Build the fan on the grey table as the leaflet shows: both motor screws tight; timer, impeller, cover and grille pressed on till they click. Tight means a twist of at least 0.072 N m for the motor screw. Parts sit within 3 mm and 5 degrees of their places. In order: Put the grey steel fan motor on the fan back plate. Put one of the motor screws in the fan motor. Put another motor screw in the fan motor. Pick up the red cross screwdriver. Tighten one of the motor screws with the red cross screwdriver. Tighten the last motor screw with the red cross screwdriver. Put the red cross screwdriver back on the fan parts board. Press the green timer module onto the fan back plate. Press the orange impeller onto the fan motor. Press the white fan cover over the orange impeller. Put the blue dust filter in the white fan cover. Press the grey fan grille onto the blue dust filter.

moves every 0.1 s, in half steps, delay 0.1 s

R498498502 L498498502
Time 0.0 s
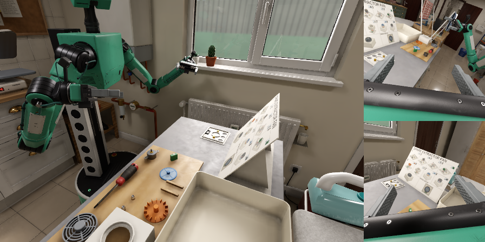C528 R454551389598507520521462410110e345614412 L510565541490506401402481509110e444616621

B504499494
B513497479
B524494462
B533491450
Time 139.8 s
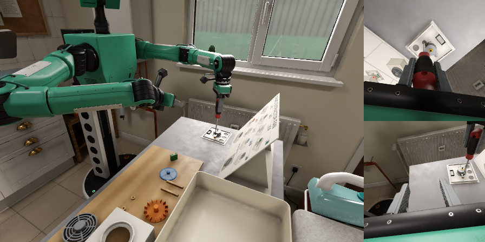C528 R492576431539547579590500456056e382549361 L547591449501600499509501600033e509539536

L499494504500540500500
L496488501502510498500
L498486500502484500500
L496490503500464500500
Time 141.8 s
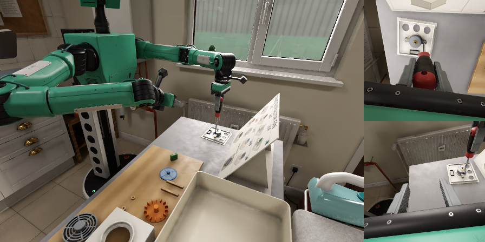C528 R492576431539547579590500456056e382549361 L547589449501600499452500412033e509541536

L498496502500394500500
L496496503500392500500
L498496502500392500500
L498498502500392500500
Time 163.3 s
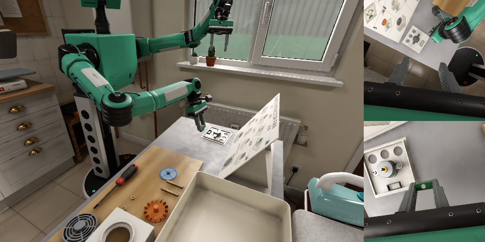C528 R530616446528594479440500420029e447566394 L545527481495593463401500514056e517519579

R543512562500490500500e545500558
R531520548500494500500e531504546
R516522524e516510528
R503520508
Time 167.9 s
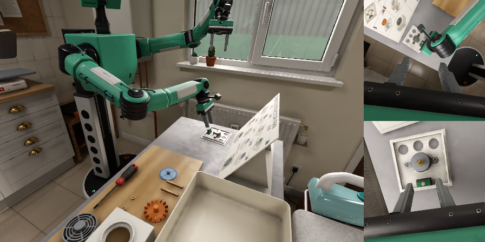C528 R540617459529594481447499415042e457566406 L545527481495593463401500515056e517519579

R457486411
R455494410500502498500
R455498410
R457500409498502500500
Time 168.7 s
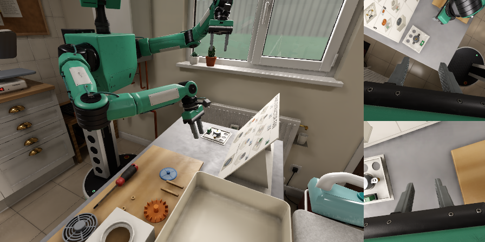C528 R522613420530593480445500417036e429561378 L545527481495593463401500514056e517519579

R457498409500502498500
R457498411498502500500
R457498411498502500500
R457498411500502498496
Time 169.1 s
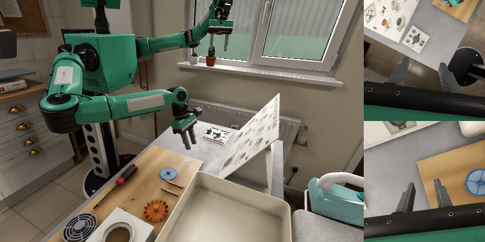C528 R512613400530593479444500417036e413559369 L545527481495593463401500515056e517519579

R455498412500502498500
R455496412500502500496
R457496411498504500500e445482486
R457498411498504498500e446480488
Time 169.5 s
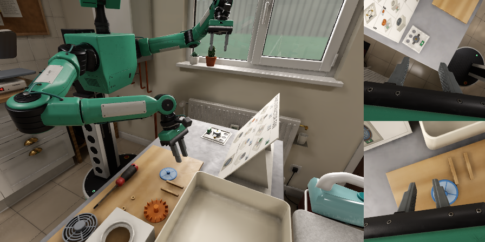C528 R502613379530593479443500418031e397556364 L545527481495593463401500515056e517519579

R457498411e444480490
R455496412e449486493
R455498412500502498500e455492496
R458500415500502498497e461490497
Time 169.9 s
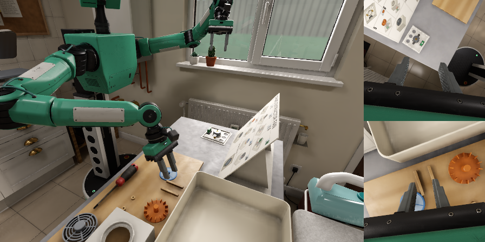C528 R492613359530593478441500419031e383552362 L545527481495593463401500515056e517519579

R463500425
R469502438498502500500
R478504457
R486502476
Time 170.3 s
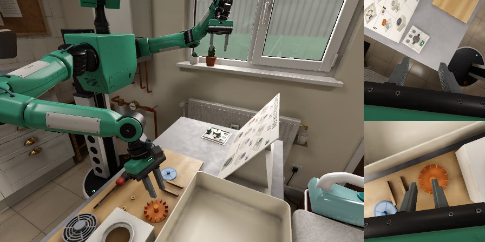C528 R484614342531593478440500420028e375549361 L545527481495593463401500515056e517519579

R492498489
hold
hold
hold
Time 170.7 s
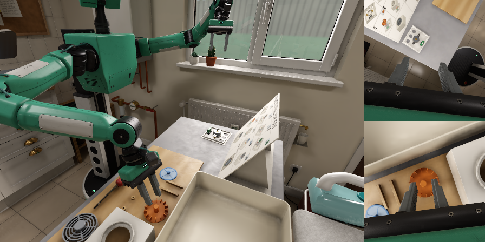C528 R482614338530593477440500420028e374549361 L545527481495593463401500515056e517519579

hold
hold
R501496506
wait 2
R499498504
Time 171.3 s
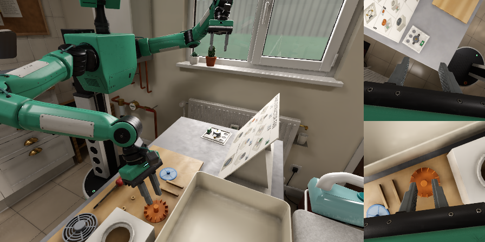C528 R482614339530593477440500420028e374549361 L545527481495593463401500515056e517519579

hold
R498500502
R499510504
R499526506
R501542506500500498500
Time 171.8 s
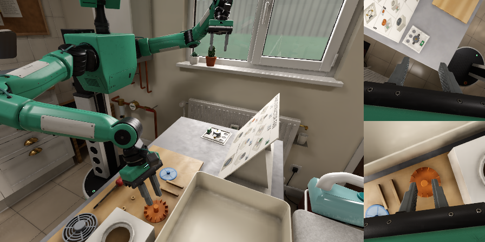C528 R482616339530593477440500420028e374550361 L545527481495593463401500515056e517519579

R501550504
R498540502
R498526502
R499512504
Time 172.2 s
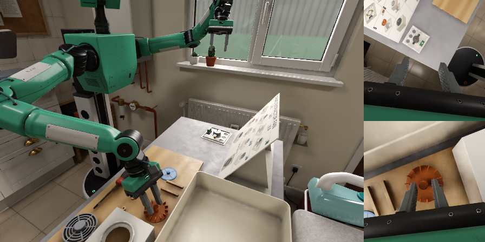C528 R482626339531592477440501420028e375552362 L545527481495593463401500515056e517519579

hold
hold
R498496502500500500473
hold
hold
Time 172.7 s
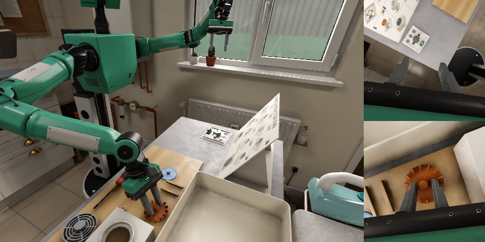C528 R482627339531592477440501420021e376553362 L545527481495593463401500515056e517519579

hold
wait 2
R498482502
R501462504
R503438510
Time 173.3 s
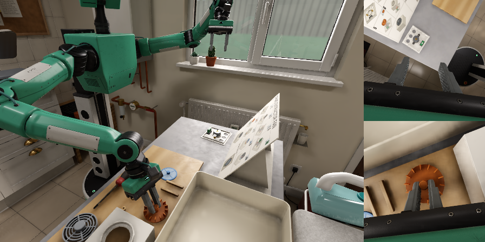C528 R482626339531592477440501420015e375553362 L545527481495593463401500515056e517519579

R509422519
R522430543498496500500
R536448568498492500500
R546472584500492502500e551502501
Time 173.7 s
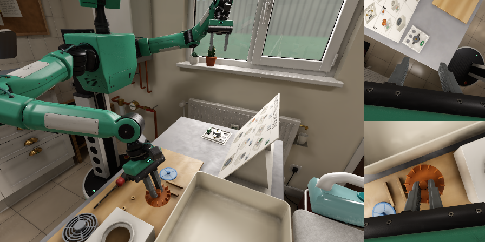C528 R486611346532592477442500419015e378550361 L545527481495593463401500515056e517519579

R549490590500492502500
R552496592500492500500
R550498592500492498500
R548498592500492500500
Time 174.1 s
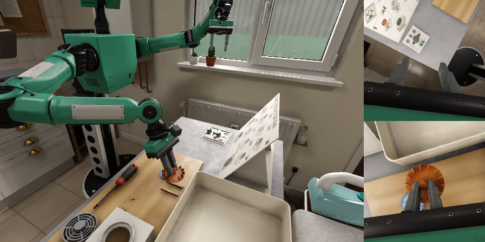C528 R496609363532592479446500416015e387552362 L545527481495593463401500514056e517519579

R550498592500490500500
R552498592500490500500
R550498592500492500500e576510521
R550496592500492500500
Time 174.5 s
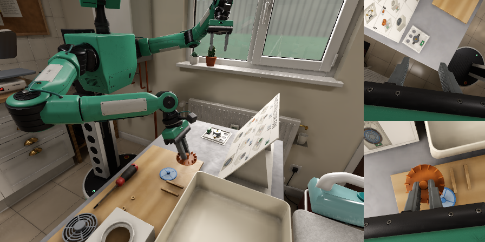C528 R508609383534592481452500412015e401556365 L545527481495593463401500515056e517519579

R549496590500492500500
R549498590500492500500
R549498590500492498500
R550498592500492498500
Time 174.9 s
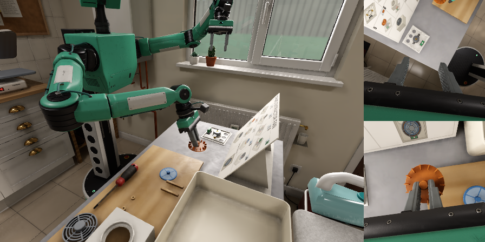C528 R521609405535592484458499409015e421559373 L545527481495593463401500514056e517519579

R550496592500492500500
R550496592500490500500e578500549
R550498592500490498500
R547498590500492498500
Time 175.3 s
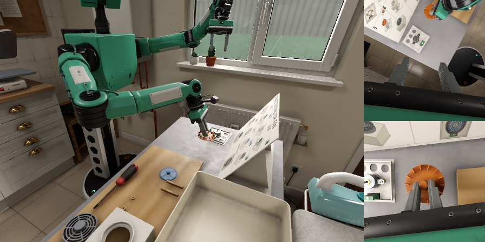C528 R533609425536592486465499406015e438560383 L545527481495593463401500514056e517519579

R547498590500492500500
R549498590500492500500
R547502588500494498500
R539510575500496498500
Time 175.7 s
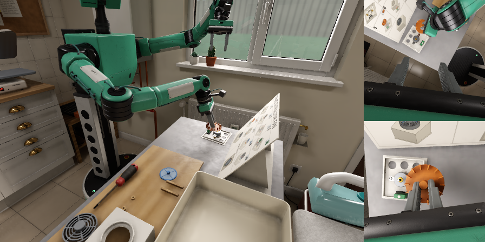C528 R545609445537592488470499405015e452561398 L545527481495593463401500515056e517519579

R530518556
R514522530500498500500
R503522510
R498512498
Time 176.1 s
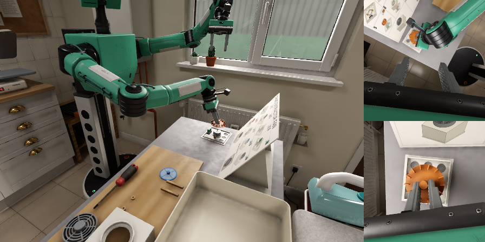C528 R551614455537592488472499404015e457563405 L545527481495593463401500515056e517519579

hold
hold
hold
hold
hold
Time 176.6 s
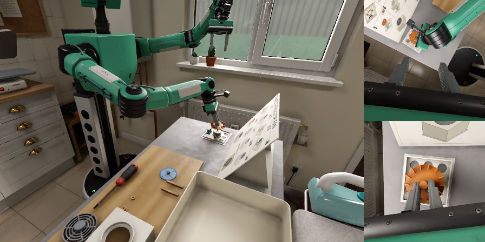C528 R551615455537592488472499404015e457563405 L545527481495593463401500514056e517519579

R498498498
hold
hold
hold
R496504499502502498500
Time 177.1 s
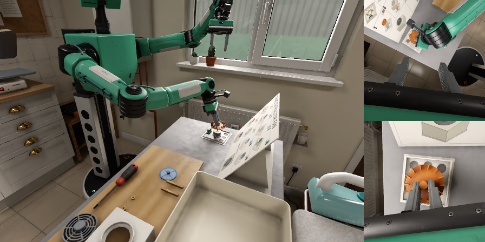C528 R551615454537592488472499404015e457563404 L545527481495593463401500514056e517519579

R495512497506504497500
R495516497
R498518500
R498518502
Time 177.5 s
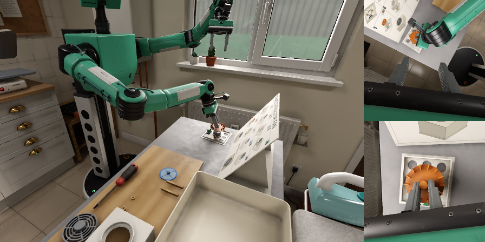C528 R550619454538592490470502405015e455566404 L545527481495593463401500515056e517519579

R498516502
R498524500
R498530500
R498538500
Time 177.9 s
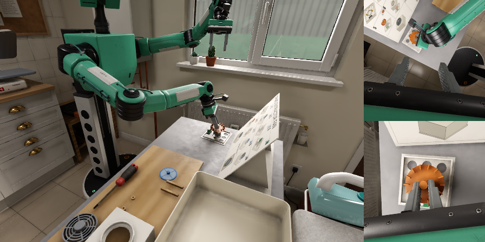C528 R550619454540591490470502405015e455566404 L544526481495593463401500515056e517519579

R498544500
R498548500
R498552500
hold
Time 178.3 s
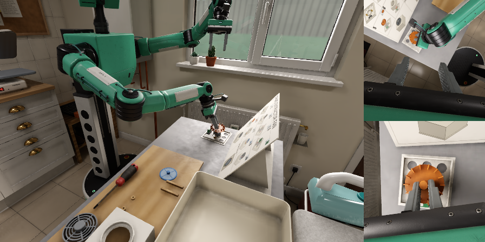C528 R550619454541590490470503405015e455567403 L544526481495593463401500515056e517519578

hold
R498538502
R498524502
R498522502
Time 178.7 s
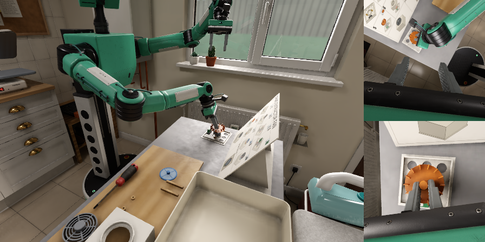C528 R550619454540591490470502405015e455567404 L544527481495593463401500515056e517520578

hold
hold
hold
R498508502
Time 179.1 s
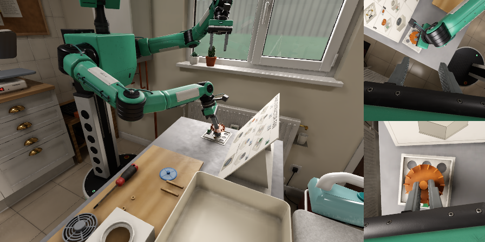C528 R550619454539591490470502405015e455567404 L544526481495593463401500515056e517519579

R498494502
R498482502
R496472503
R494478501
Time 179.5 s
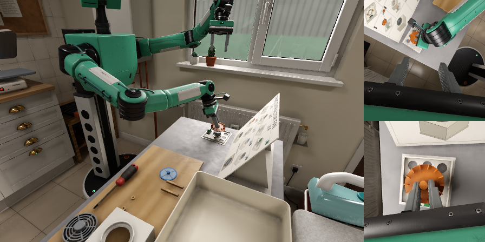C528 R551617454538592490470502405015e456566404 L545527481495593463401500514056e517519579

hold
hold
hold
hold
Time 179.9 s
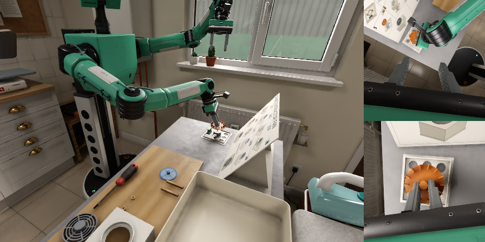C528 R550616454538592490470502405015e456564403 L545527481495593463401500514056e517519579

hold
R498502502496500503500
R500510502495500505500
R500516502496500503500
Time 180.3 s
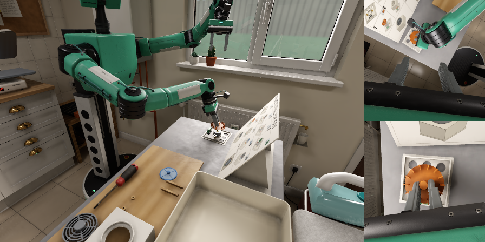C528 R550616454537592488470500404015e456564404 L545527481495593463401500515056e517519579

R498522498
R496520501
R498516500
R498514500
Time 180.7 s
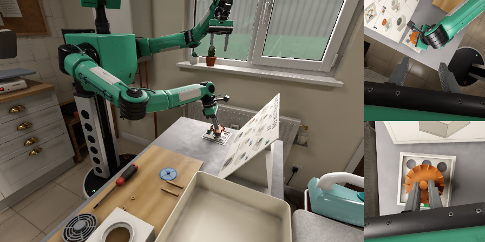C528 R551621454536592487470499405015e457566405 L545527481495593463401500515056e517519579

R498514500
R498514500
R498518500
R498524500
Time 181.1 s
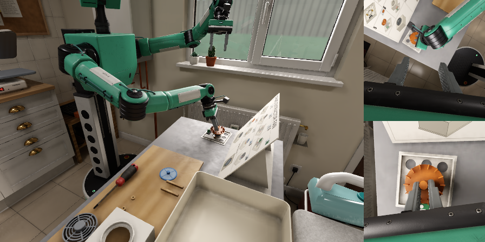C528 R551623454537592487470498405015e457567406 L544526481495593463401500515056e517519579

R498528500
R498528498
R498526498
R498512498
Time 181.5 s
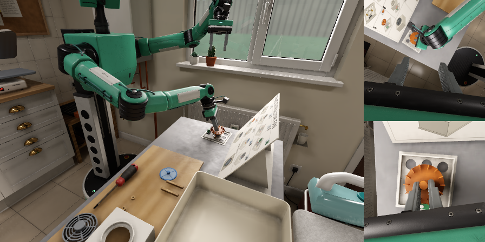C528 R551623454537592487470498405015e456567406 L544526481495593463401500515056e517519579

R498500498
R498498498
hold
hold
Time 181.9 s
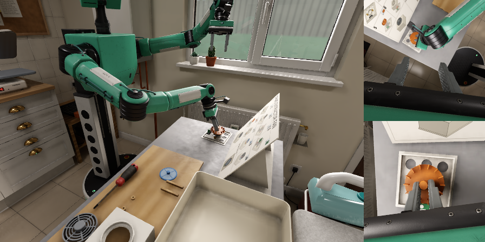C528 R551623454536592487470498405015e457567406 L545527481495593463401500514056e517519579

hold
hold
R496498503500502500511
hold
R498498500
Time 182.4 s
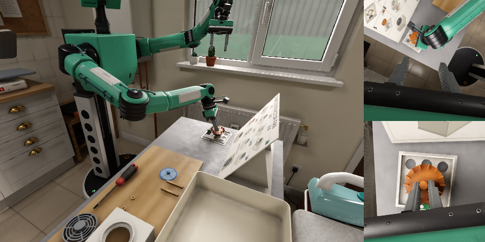C528 R551623454536592487470498405018e457567406 L545527481495593463401500514056e517519579

hold
R498498500
hold
hold
R498482500
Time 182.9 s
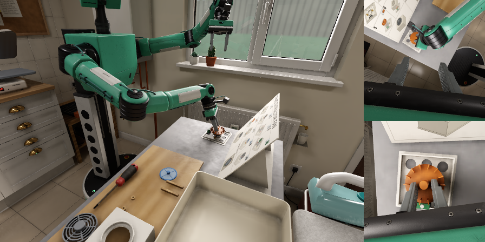C528 R551623454536592487470498405026e457567406 L545527481495593463401500515056e517519579

R498464500
R496440499
R493420491500500500504
R479418469500500502500 L496498501
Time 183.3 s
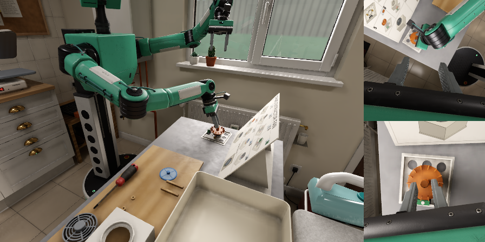C528 R550615454536592487470498405026e457564405 L545527481495593463401500515056e517519579

R466428448503500504506
R456454430503502506500e462476447
R450480416503504508505e451486442
R447494413503502508500e443496441
